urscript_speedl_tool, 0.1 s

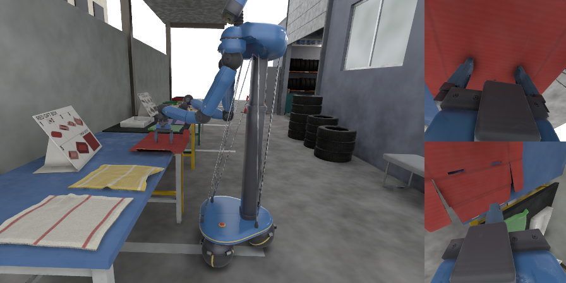R -299 330 1741, -55 84 0, -84 -55 0, 0. L -327 417 1529, 0 100 0, 100 0 -3, 94. Base. Camera 1232, 1 26 97, 100 -3 0

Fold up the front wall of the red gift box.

speedl(in_tool([0.000, 0.000, 0.000, 0.00, 0.00, 0.00]), a=5) # right
rq_move(246) # right
speedl(in_tool([0.000, 0.000, 0.000, 0.00, 0.00, 0.00]), a=5) # left
rq_move(0) # left
set_base([0.000, 0.000, 0.00])
